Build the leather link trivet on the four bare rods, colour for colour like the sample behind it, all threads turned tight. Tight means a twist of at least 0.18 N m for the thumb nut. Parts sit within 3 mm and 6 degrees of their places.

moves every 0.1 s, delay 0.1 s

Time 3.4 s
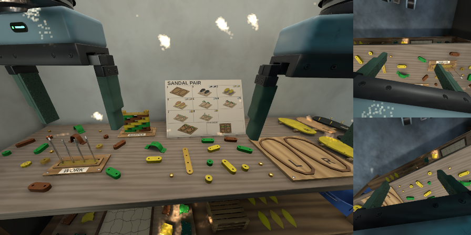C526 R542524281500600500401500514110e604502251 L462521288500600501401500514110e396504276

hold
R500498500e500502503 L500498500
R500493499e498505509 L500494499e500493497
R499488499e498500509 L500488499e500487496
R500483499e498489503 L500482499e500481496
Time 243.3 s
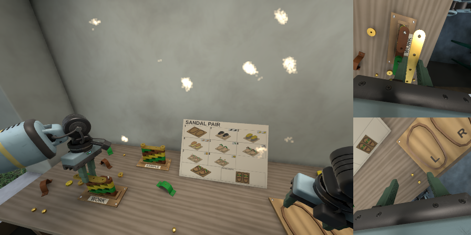C526 R587594293517596520577500436066e637539234 L415602326499599486487486402021e369556272

L501500506
L500500506
L500500506
L501500506501501500500
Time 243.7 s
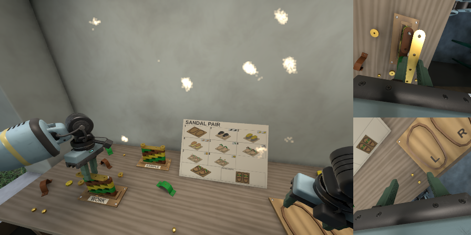C526 R587594293517596520577500436066e637539234 L415602328499599486486486402021e370556274

L501500505
L500500505
L500501506
L501502506
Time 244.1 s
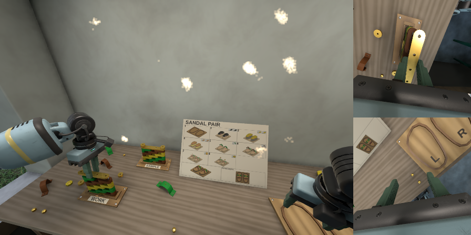C526 R587594293517596520577500436066e637539234 L415602330499599487485487402021e370557275

L501502504
L500502502
L500503501
L500504500
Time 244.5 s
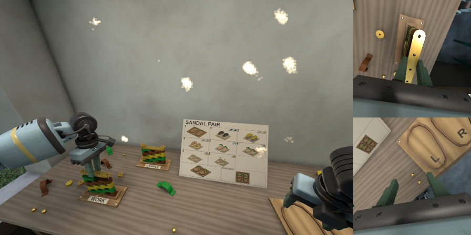C526 R587594293517596520577500436066e637539234 L415604332499599487485487402021e372557276

L500504500
L499503500
L500503500
L501503501e500498500
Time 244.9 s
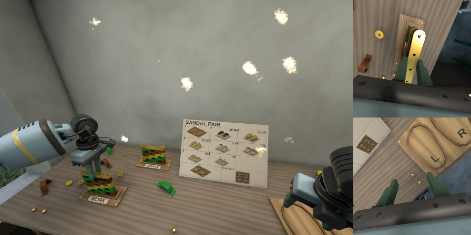C526 R587594293517596520577500436066e637539234 L415605332499599487485487402021e372558276

L501503501e500497500
L501502501
L500502501
L499502501
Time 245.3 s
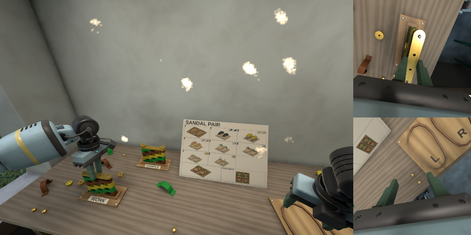C526 R587595294517596520577500436066e637539234 L415607333499599487485487402021e372557277

L498502500502500500500
L499501499503500500500
L500501499505500499500
L500502499507500499500
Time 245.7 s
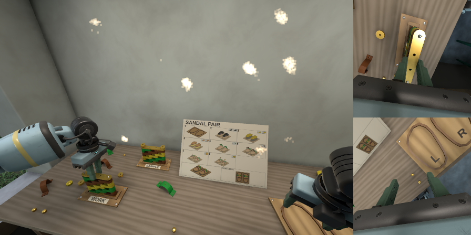C526 R587595294517596520577500436066e637539234 L415608332499600491485491402021e370557275

L500503499508500499500
L501502499507500499500
L501502499504500499500
L500504499
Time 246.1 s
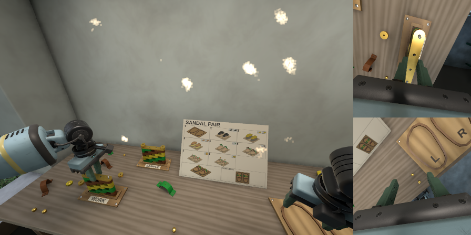C526 R587595294517596520577500436066e637539234 L415608332500600501485501401021e367557271

hold
L500500500500500500500
hold
hold
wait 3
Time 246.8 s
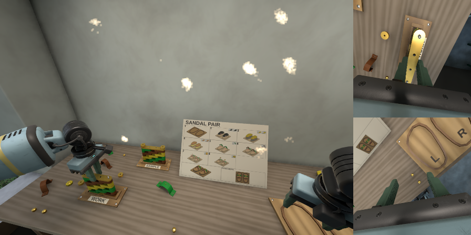C526 R587595294517596520577500436066e637539234 L415608332501600502485502401021e367557270

L500500500499500500523
hold
hold
hold
hold
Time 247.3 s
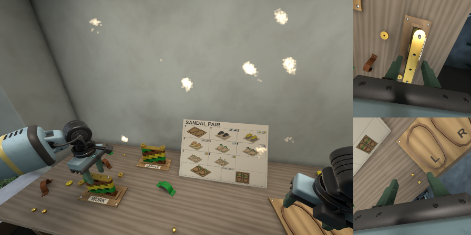C526 R587595294517596520577500436066e637539234 L415608332501600501485501401044e367558271

L500494500
L500485500
L500477501500497500500
L501473503500493500500
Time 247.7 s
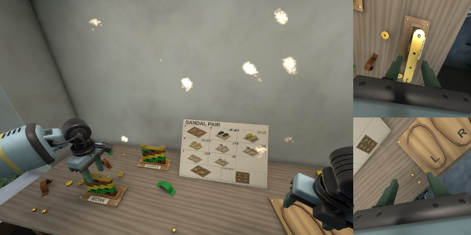C526 R587595294517596520577500436066e637539234 L415604332501600501486501401044e367556271

L502479505500483501500
L503491506500471501500
L502500506500463501500
L502503506500461500500
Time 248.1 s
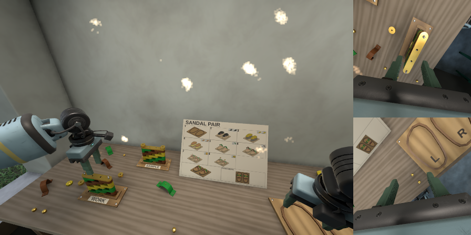C526 R587595294517596520577500436066e637539234 L416597334500600501511501401044e369555273

L502503506500462500500
L502504505500462500500e503499504
L502504505500462500500e503498504
L502504505500461500500
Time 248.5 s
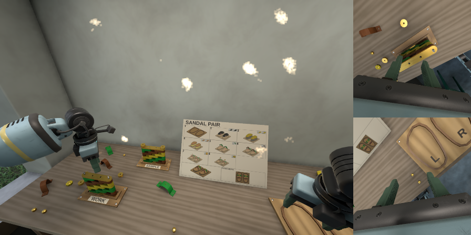C526 R587594293517596520577500436066e637539234 L417599336500600500568500427044e371555275

L502504505500461500500
L502505506500461500500
L506511515500470500500
L511522528500484500500
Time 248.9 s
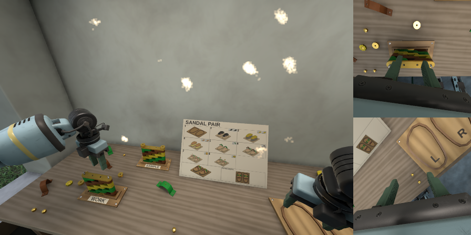C526 R587594293517596520577500436066e637539234 L418601339501600500597499476044e373557278

L513530533
L512533531500499500500
L509531523
L506528515
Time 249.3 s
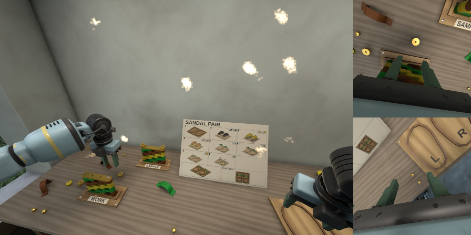C526 R587594293517596520577500436066e637538234 L422612351501600499599499485044e381561286

L503524508
L501518504
L500511502
hold
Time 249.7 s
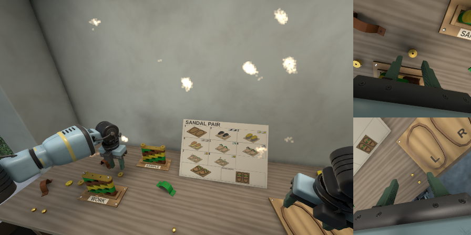C526 R587594293517596520577500436066e637539234 L424623356501600499599499485044e386565289

hold
L500501500
L501509499
L501517499
